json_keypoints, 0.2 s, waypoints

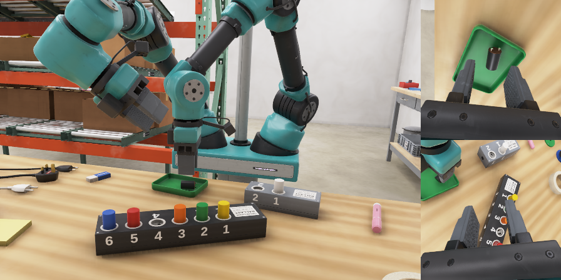R 728 -55 209, -38 66 -65, 48 74 47, 40. L 571 -34 62, 0 1 -100, 99 17 0, 44. Camera 1307 206 322, -94 -24 -24, -25 97 3
{"right": {"points": [774.0, -134.6, 286.2, 713.9, -77.4, 194.4, 742.6, -33.3, 222.6]}, "left": {"points": [571.9, -34.8, 182.5, 603.0, -28.7, 62.4, 540.0, -39.5, 62.6]}}

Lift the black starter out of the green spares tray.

{"right": {"points": [774.0, -134.5, 286.2, 714.0, -77.3, 194.5, 742.6, -33.2, 222.6]}, "left": {"points": [572.9, -37.3, 182.8, 603.6, -28.5, 62.7, 539.9, -39.4, 63.0]}}
